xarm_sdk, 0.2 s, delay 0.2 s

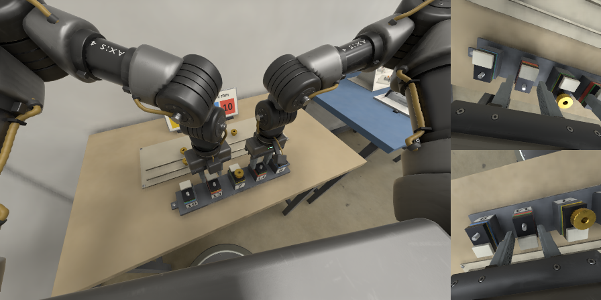R 397 -181 936, 0 0 -100, -22 97 0, 42. L 365 -11 958, 0 0 -100, 28 -96 0, 42. Base. Head -10 50. Camera 126 -14 1363, 63 -11 -77, -17 -99 0
right.set_servo_cartesian([396.7, -180.8, 935.6, 179.8, 0.0, -167.0])
right.set_gripper_position(323)
left.set_servo_cartesian([365.2, -11.2, 957.8, -179.8, 0.2, 16.5])
left.set_gripper_position(323)
base.move(0.0, 0.0, 0.0)
head.move(-9.9, 50.5)

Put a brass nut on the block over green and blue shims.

right.set_servo_cartesian([396.4, -180.1, 962.3, 179.9, 0.0, -167.0])
left.set_servo_cartesian([413.8, 23.2, 971.2, -180.0, 0.1, 50.9])
head.move(-10.1, 50.5)
